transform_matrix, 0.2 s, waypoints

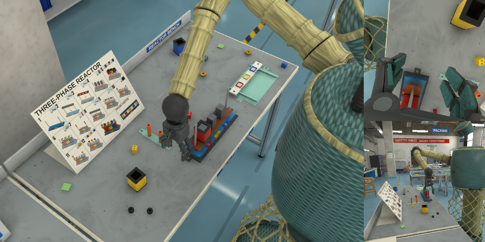R 535 41 133, 0 -1 -100, 98 -19 0, 80. Base. Camera 153 737 1253, 29 -57 -77, -89 -46 0
matrix: 0.187 0.982 -0.004 0.535 0.982 -0.187 -0.008 0.041 -0.009 -0.003 -1.000 0.133; gripper: 0.080
base: 0.000 0.000 0.000

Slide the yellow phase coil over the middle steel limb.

matrix: 0.205 0.979 0.001 0.561 0.979 -0.205 0.001 0.087 0.001 0.001 -1.000 0.129
